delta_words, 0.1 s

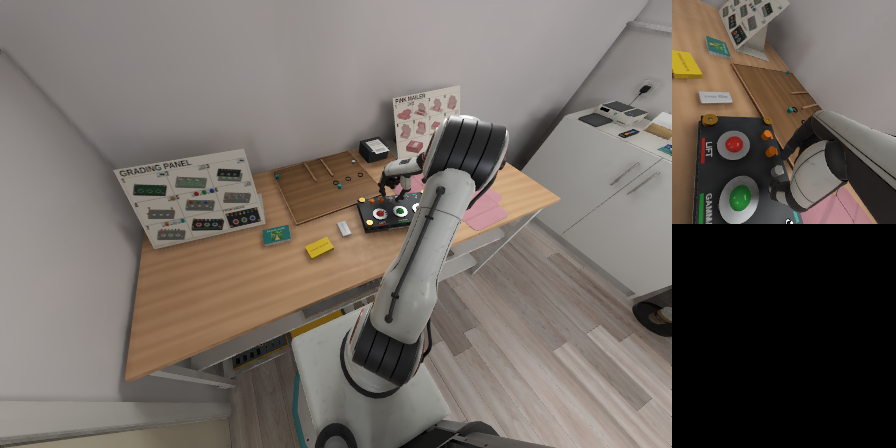R 232 661 686, 0 100 0, -84 0 54, 23, tips 21 35 177, 22 98 179, 9 61 105, -14 56 93, -30 55 84. Base. Camera 732, 0 78 63, 100 0 0

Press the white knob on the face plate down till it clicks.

R left 7 up 10 away 5 tipaway 0 open 1t500500500i500500500m500501501r499501501l500500500 B500500500
